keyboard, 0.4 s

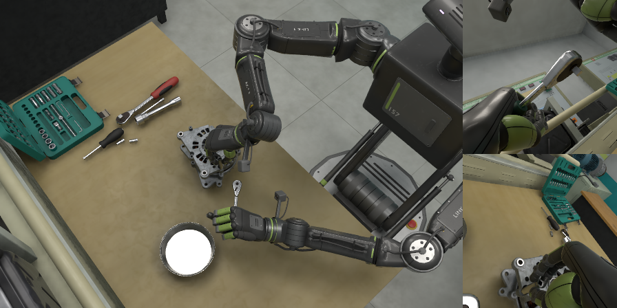R -38 1067 557, -1 100 -1, -96 -1 29, 4, tips 15 37 124, 24 57 125, 6 57 125, -10 40 65, -21 39 59. L -66 1055 372, -94 34 -4, 34 94 -7, 0, tips 26 -67 106, 21 -44 62, 5 -40 64, -10 -36 59, -18 -33 50. Camera 1968, -1 88 47, 100 1 0

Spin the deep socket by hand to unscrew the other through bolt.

R> d1 q21 x4 thumb -1 0 1 index 1 -1 0 middle 0 -1 0 ring 0 0 -4 little 1 1 -1
